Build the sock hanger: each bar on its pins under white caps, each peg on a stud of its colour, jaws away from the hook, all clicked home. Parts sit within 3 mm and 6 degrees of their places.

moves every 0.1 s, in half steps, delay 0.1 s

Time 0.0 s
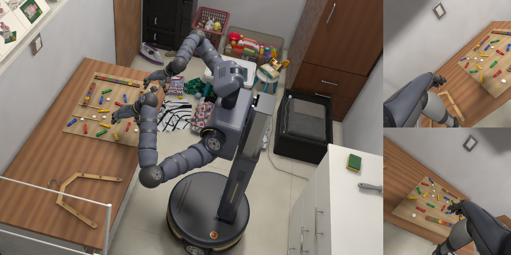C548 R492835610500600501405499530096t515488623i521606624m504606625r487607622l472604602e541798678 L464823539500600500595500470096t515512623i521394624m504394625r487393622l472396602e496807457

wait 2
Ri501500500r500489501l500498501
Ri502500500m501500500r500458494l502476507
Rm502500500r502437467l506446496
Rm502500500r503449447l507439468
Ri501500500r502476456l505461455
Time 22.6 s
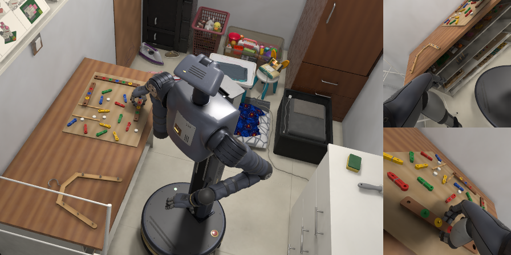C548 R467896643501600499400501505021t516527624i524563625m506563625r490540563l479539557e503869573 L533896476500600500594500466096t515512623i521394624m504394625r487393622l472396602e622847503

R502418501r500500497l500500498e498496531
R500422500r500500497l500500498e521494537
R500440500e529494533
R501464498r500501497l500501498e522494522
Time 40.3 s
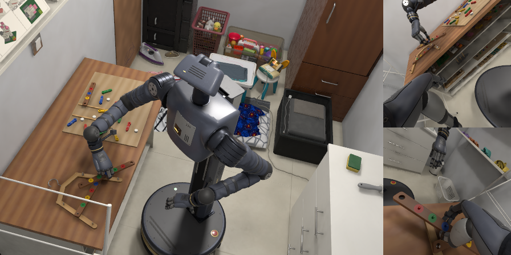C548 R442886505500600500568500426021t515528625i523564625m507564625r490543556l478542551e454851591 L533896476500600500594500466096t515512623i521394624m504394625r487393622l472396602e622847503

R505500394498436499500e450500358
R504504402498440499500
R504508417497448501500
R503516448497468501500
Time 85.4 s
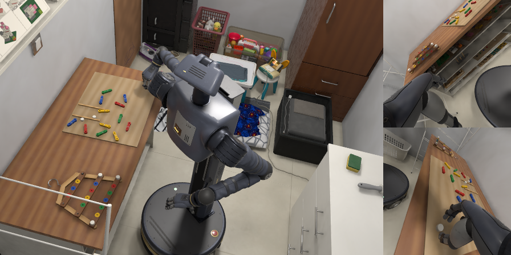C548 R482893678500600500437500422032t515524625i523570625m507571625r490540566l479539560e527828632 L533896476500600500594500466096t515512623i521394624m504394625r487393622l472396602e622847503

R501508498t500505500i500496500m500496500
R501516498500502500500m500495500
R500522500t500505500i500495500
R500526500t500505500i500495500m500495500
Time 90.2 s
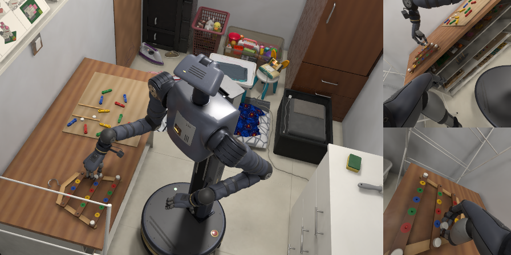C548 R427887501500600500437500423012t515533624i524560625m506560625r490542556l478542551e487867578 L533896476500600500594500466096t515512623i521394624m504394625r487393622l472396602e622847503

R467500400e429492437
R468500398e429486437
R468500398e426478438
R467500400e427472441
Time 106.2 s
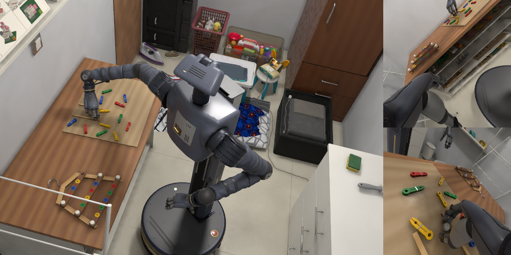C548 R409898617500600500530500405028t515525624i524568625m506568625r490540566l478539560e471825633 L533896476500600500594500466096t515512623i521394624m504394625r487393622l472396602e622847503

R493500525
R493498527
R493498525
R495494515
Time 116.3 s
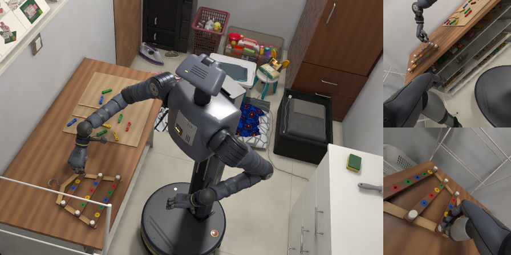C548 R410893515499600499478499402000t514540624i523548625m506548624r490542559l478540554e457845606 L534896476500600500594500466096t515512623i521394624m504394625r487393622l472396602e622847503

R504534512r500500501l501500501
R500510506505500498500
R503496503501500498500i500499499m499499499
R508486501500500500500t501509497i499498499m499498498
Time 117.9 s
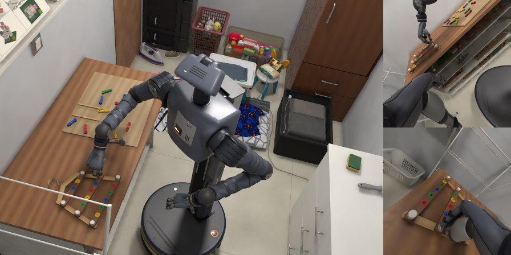C548 R432893514499600499477499403000t514540624i523547624m505549624r490542559l479541554e467847611 L533896476500600500594500466096t515512623i521394624m504394625r487393622l472396602e622847503

Ri500498499
Rm501497499
hold
R504534512508498496500
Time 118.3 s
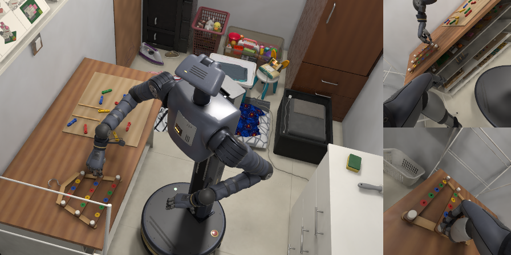C548 R432893514499600499477499403000t514539624i523547624m506547624r490542560l479540554e467847611 L533896476500600500594500466096t515512623i521394624m504394625r487393622l472396602e622847503

R502510505505498498500t501508498
R506496502501500498500
R510486501t501508498i499499500m499499499
R530482498t501509497i499498499m499498498
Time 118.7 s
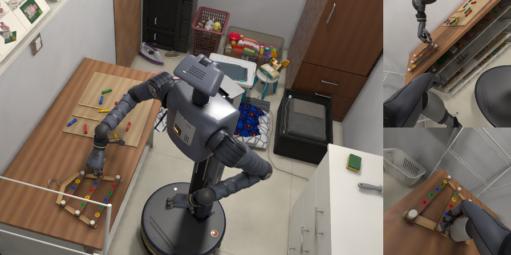C548 R432892514500600500477500403000t515541624i524548625m507548625r490542560l479540554e467847612 L532896476500600500594500465096t515512623i521394624m504394625r487393622l472396602e622848503

R555490494t501510496i498496498m499497498r500500499l500500499
R572498493t501510496m500496498r500500498
R577500493t501511496i498495498m500495498r500501498l500501498
R566506493t501512496i498494498r500501498
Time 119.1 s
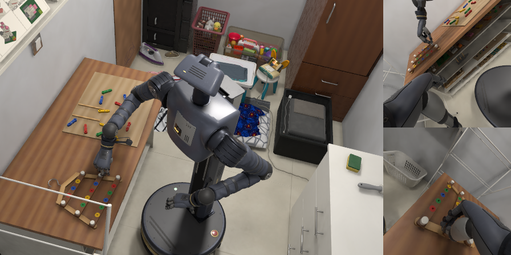C548 R447890513500600500477500403000t515542623i523549625m507549625r490542558l478541553e474849613 L533896476500600500594500466096t515512623i521394624m504394625r487393622l472396602e622847503

R548512496t500503499i500498499m500499499r500501497l500501498e537514498
R528520499t500502499i500499499m499499499r500500499l500500499e526510498
R509524503503498499500t501502499m499500500r500499501l501499501e513504500
R501530509504500499500t501502499i500499500r500499503l501499502e506500500
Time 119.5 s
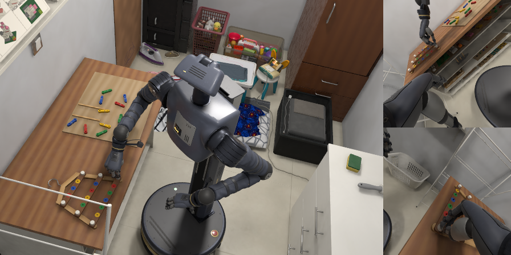C548 R454892513500600499478499403000t515541624i524549625m506549624r490543557l478541551e479851613 L533896476500600500594500466096t515512623i521394624m504394625r487393622l472396602e622847503

R500544513507500498500t501506498i499496500m500497500r500499503l501499503e508500503
R501548515t501507498m500496499
R500550517
hold
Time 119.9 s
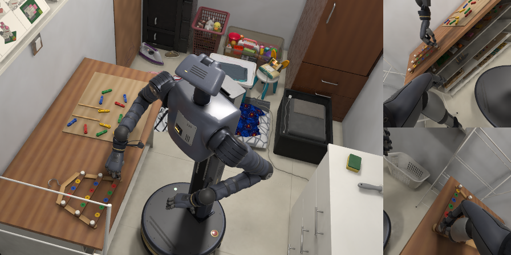C548 R454893512499600499478499402000t514540624i523546624m506548624r490541560l479540554e479851613 L533896476500600500594500466096t515512623i521394624m504394625r487393622l472396602e622847503

hold
R499524510506500496500
R497502503503500497500
R493492495i500499500m500499500
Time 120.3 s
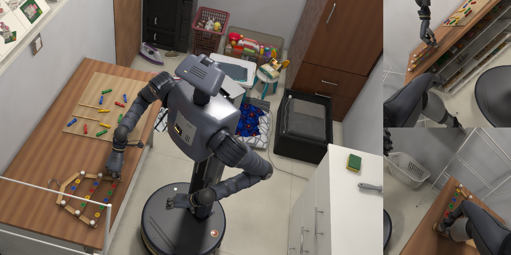C548 R454892513500600500478500402000t515540624i523547625m506548624r490541560l479540555e479851613 L533896476500600500594500466096t515512623i521394624m504394625r487393622l472396602e622847503

R488484485t501509497i499499499m500498499
R473484463t501510497i499498499r500500499l500501499
R455492442t501511496i499496498m500497498r500501498
R445498432t501511496i499495498m499496497l500501498
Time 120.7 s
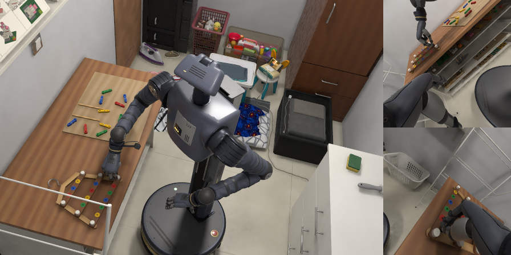C548 R446890503500600501478501402000t515542624i524549625m506549625r490542559l479541554e473855604 L533896476500600500594500466096t515512623i521394624m504394625r487393622l472396602e622847503

R444500430t501512496i498495498m499495497r499501498
R446500430t501513495r499501498l500500498
R445500432t501509497i498496498m500497498r500501498l500501498e469514424
R445500432t501502499i500499499m500499500r500501498
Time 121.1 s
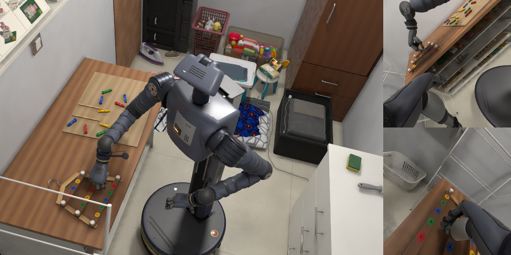C548 R436890490500600501478501402000t515543624i523550625m506549624r490543557l478541552e464858587 L533896476500600500594500466096t515512623i521394624m504394625r487393622l472396602e622847503

R446500430t501501499m500500501r500500501l500500501
R444500430i500499500m500499500r500499502l501499502
R446500430497500501500m500499499r500499503l501499503
R445500432r500499502l501499502
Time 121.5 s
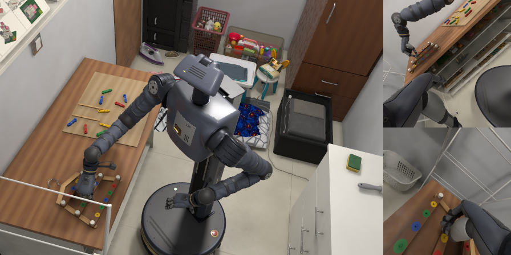C548 R424890474500600501478501402000t515541623i524550625m506549625r490542558l479541553e457857569 L533896476500600500594500466096t515512623i521394624m504394625r487393622l472396602e622847503

R448500435r500499502
R459506448
R474516465l500500501
R488522487500502500500t500503500i499498499
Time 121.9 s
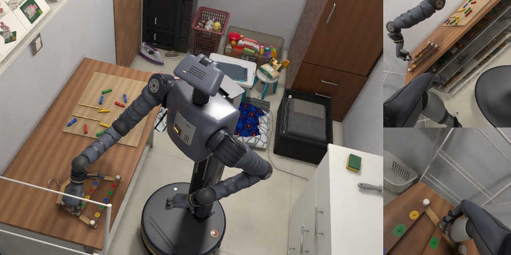C548 R415892462500600500478501402000t515541623i524550626m506549625r490541560l479540554e453854557 L533896476500600500594500466096t515512623i521394624m504394625r487393622l472396602e622847503

R497526503502502501500
R502540513504500499500
R502554518507500498500t501506498i500498499m500498499
R502556520t502511496i499496499m500496499l501500499
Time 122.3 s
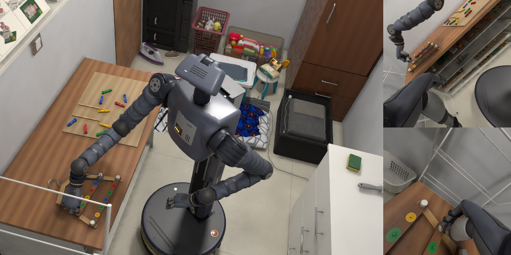C548 R415892461499600499478499402000t515540624i523548624m506549624r490541560l478540555e453854556 L534896476500600500594500466096t515512623i521394624m504394625r487393622l472396602e622847503

R502556520510500497500t501509497m500496499r500501498
Rt501507497i499497499r500500499
hold
R502550518r500500501l500500501
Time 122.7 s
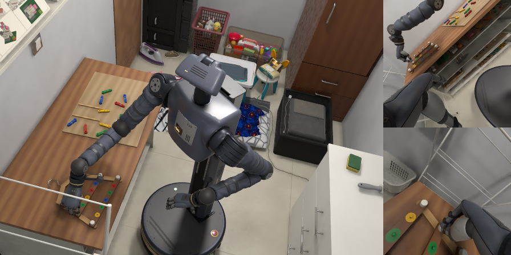C548 R415892461499600499478499402000t515540624i523547624m506547624r490541559l479540554e453854556 L533896476500600500594500466096t515512623i521394624m504394625r487393622l472396602e622847503

R500528513505500498500t501508498
R497504508503500499500
R494492506t501508498i500499499m500499499
R486486510t501509497i499498499r500500499l500500499
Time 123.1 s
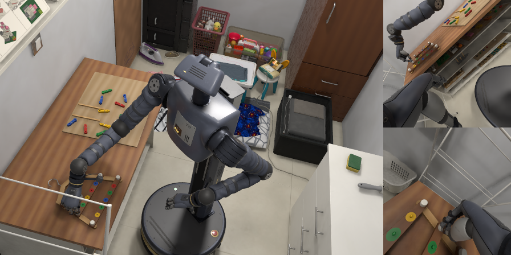C548 R414892462500600500478500402000t515541624i524548625m506548625r490542560l479540555e452854556 L533896476500600500594500466096t515512623i521394624m504394625r487393622l472396602e622848503

R467484522t501510497i499497499m500497498
R448492535t501510496i498496498m499496498r500500498l500500498
R436498543t501511496i498495498r500501498l500501498
R437502542t501512495i498494497m499495497
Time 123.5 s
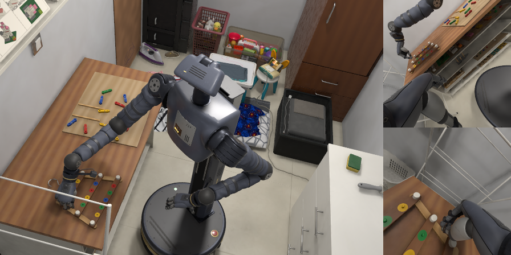C548 R404890468500600501478501402000t515543624i523550625m506549625r490542558l478541553e448851559 L533896476500600500594500466096t515512623i521394624m504394625r487393622l472396602e622847503

R450508533t501509497i499495498m500496498r500501498l500501498
R467514520t501502500i500498500m500499500r499501498
R487520512t500501499i500499500m500500501r499500500l501500500
R499526508502500501500m499500500r500499502l501499502
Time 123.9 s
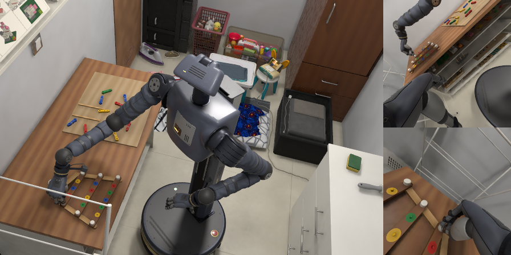C548 R396892473500600500478500402000t515541624i524550626m506549625r490543556l478542551e446849561 L533896476500600500594500466096t515512623i521394624m504394625r487393622l472396602e622847503

R504540512504500499500t500502499r500499503l501499503
R505552515508500496500r500499503
R504554518t501506498i500500499m501500500l500499502
Rt502512496i499497499m501497499
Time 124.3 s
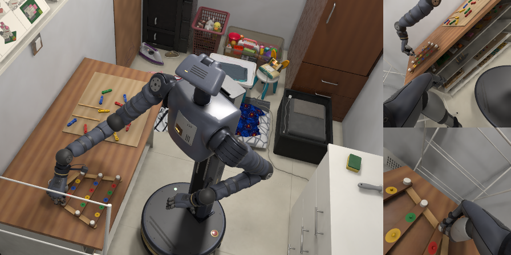C548 R396893473500600499478499402000t514540624i523547625m505548624r490541560l479540554e446849560 L534896476500600500594500466096t515512623i521394624m504394625r487393622l472396602e622847503

Rt502515495i499496498m500496498r500501498l500501499
Rt501509497i499497499m500496499l501501498
R504550518t501507498m500497500r500500499
R500528511507500498500l501500500
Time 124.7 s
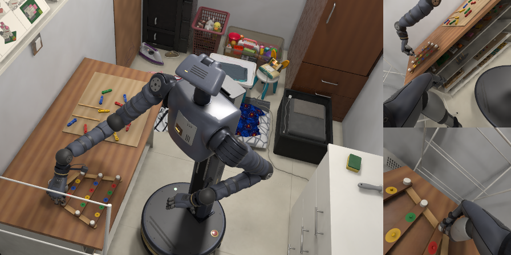C548 R396892473500600499478499402000t515541624i523548625m506548624r490542559l479541553e446849561 L533896476500600500594500466096t515512623i521394624m504394625r487393622l472396602e622847503

R499504502503500499500t501508498i499499499m500499500r500499501l500499501
R505492498i499498499m500499499
R516484491
R541484474
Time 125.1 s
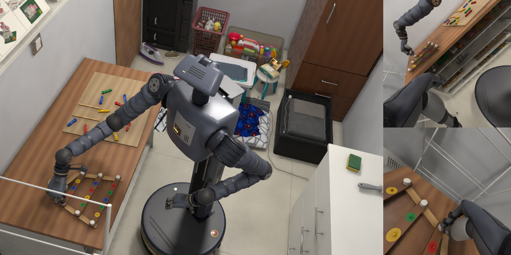C548 R397891473500600500478500403000t515541624i523548625m507548625r490541560l478540554e446849561 L532896476500600500594500465096t515512623i521394624m504394625r487393622l472396602e622847503

R563492460t501509497l501501500
R571498453t501510497i499498499r500501499
R571502453t501510496m499497498l500501499
R573502454
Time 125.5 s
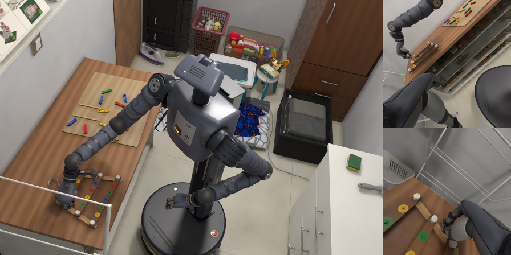C548 R412890463500600500478500403000t514541624i523548625m506549624r490542559l479541554e451853557 L533896476500600500594500466096t515512623i521394624m504394625r487393622l472396602e622847503

R574500452t501508497m499498499r500501498l500501498
R574500452t501503499i501501500m500501500
R571502455r499500500l501500500
R554510466r500499502l501499502
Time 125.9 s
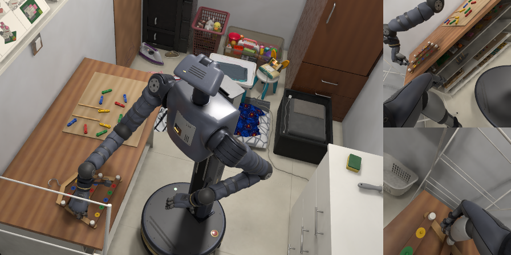C548 R428890453500600500478500403000t514540624i523547625m506550624r490543557l478542552e457856551 L533896476500600500594500466096t515512623i521394624m504394625r487393622l472396602e622847503

R535516478i501502500m500499500e503500492
R517522493t500503499e495498502
R503526503502500501500r500500501e498500506
R502540511507500498500t501506498i500501500m500499500l500499501e504504506
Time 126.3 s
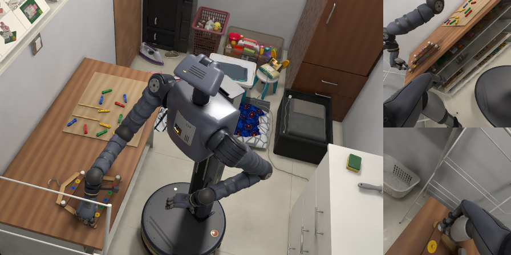C548 R433892450499600499478499403000t514540624i523547624m506548624r490542560l479541554e457856550 L533896476500600500594500466096t515512623i521394624m504394625r487393622l472396602e622847503

R502554518t501512496i499499499m500497499
R502556518510500497500t502515494i499497498m500496498r500500498l500501499
R502556520l500501498
Rt503515495i499495498m500494498r500501497
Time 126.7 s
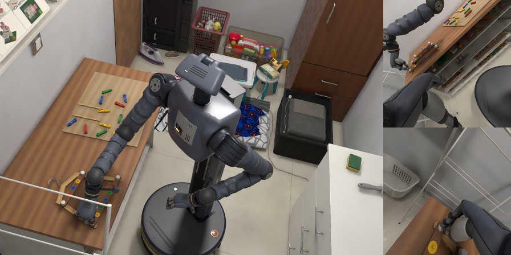C548 R433892450499600499478499403000t514540624i523546624m506547623r490542559l478541553e457856550 L533896476500600500594500466096t515512623i521394624m504394625r487393622l472396602e622847503

Rl500501498
R502550518510500497500l500500499
R502528511505500498500t501508497i500502501m499501500r500499501l500500501
R501504504503498499500t501496499i501511501m500512501r500498504
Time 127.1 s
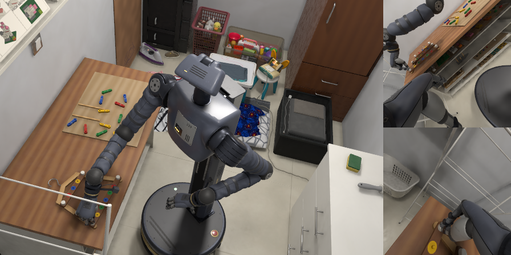C548 R433892450499600499477499403000t515540624i524547624m507547624r490542557l478541552e457856550 L533896476500600500594500466096t515512623i521394624m504394625r487393622l472396602e622847503

R501490503t500486500i501519502m500519501r500498507l500499505
R499480508t500485501i501520501m501518501l500499504
R496470537500502500500i499514500m499511501r500500504
R493474569l500500502
